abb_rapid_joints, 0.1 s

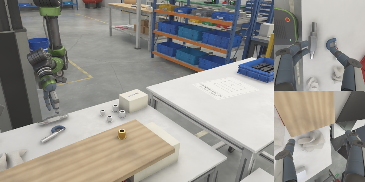R joints -1 69 30 3 -111 5, 829 -199 205, 46 1 -89, 89 -6 46, 126, tips 0 -75 146, 12 74 147, -12 74 147. L joints -31 -14 131 -27 -73 -150, 428 89 75, 21 1 -98, 98 4 21, 55, tips 0 36 145, 12 -35 147, -12 -35 147. Torso joints 605. Camera 1396 -146 613, -73 52 -43, 57 82 2
T_ROB_R: MoveAbsJ [-1.2,68.5,29.9,3.1,-110.9,4.5], vmax, fine, tool0;
T_ROB_R: g_MoveTo 126.1;
T_ROB_R: Set_thumb [0.0,-74.8,145.6];
T_ROB_R: Set_index [11.5,73.6,146.7];
T_ROB_R: Set_middle [-11.5,73.6,146.7];
T_ROB_L: MoveAbsJ [-30.9,-13.8,131.5,-27.3,-72.6,-149.6], vmax, fine, tool0;
T_ROB_L: g_MoveTo 54.6;
T_ROB_L: Set_thumb [0.0,36.4,145.5];
T_ROB_L: Set_index [11.5,-35.3,146.9];
T_ROB_L: Set_middle [-11.5,-35.5,146.7];
Set_torso [604.9];

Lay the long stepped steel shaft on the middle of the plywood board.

T_ROB_R: MoveAbsJ [-1.2,68.6,29.7,3.1,-110.7,4.5], vmax, fine, tool0;
T_ROB_L: MoveAbsJ [-34.1,-16.6,132.6,-28.9,-71.9,-147.3], vmax, fine, tool0;
T_ROB_L: g_MoveTo 55.2;
T_ROB_L: Set_thumb [0.0,36.6,145.5];
T_ROB_L: Set_index [11.5,-35.6,146.9];
T_ROB_L: Set_middle [-11.5,-35.6,146.7];
